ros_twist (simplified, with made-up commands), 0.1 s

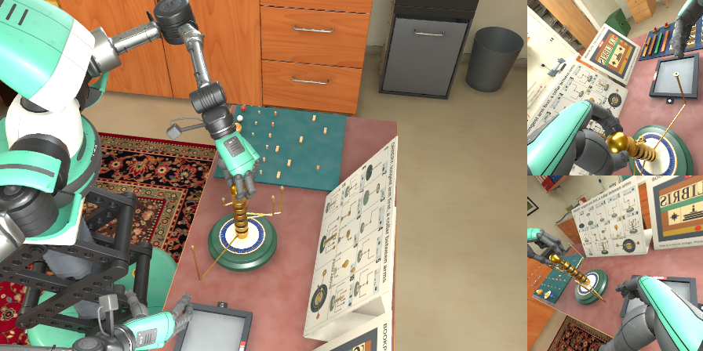R 295 -336 924, -8 88 -48, 96 -5 -27, 96, tips 15 -12 123, 21 106 124, 4 106 125, -13 107 122, -28 104 102. L 467 -100 972, 2 1 -100, -54 84 0, 28, tips 16 -23 124, 24 -65 126, 6 -68 125, -10 -41 57, -22 -41 52. Base. Camera 493 -869 1869, 3 67 -74, 100 -7 -2

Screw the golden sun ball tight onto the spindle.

right_twist: {linear: {x: 0.000, y: 0.000, z: 0.000}, angular: {x: 0.00, y: 0.00, z: 0.00}}
right_gripper: {position: 0.096}
right_thumb: {thumb_x: 0.000, thumb_y: 0.000, thumb_z: 0.000}
right_index: {index_x: 0.000, index_y: 0.000, index_z: 0.000}
right_middle: {middle_x: 0.000, middle_y: 0.000, middle_z: 0.000}
right_ring: {ring_x: 0.000, ring_y: 0.000, ring_z: 0.000}
right_little: {little_x: 0.000, little_y: 0.000, little_z: 0.000}
left_twist: {linear: {x: -0.003, y: 0.001, z: -0.001}, angular: {x: -0.02, y: -0.04, z: -1.67}}
left_gripper: {position: 0.013}
left_thumb: {thumb_x: 0.000, thumb_y: 0.000, thumb_z: 0.000}
left_index: {index_x: 0.000, index_y: 0.000, index_z: 0.000}
left_middle: {middle_x: 0.000, middle_y: 0.000, middle_z: 0.000}
left_ring: {ring_x: 0.000, ring_y: 0.000, ring_z: 0.000}
left_little: {little_x: -0.005, little_y: -0.017, little_z: -0.015}
cmd_vel: {linear: {x: 0.000, y: 0.000}, angular: {z: 0.00}}
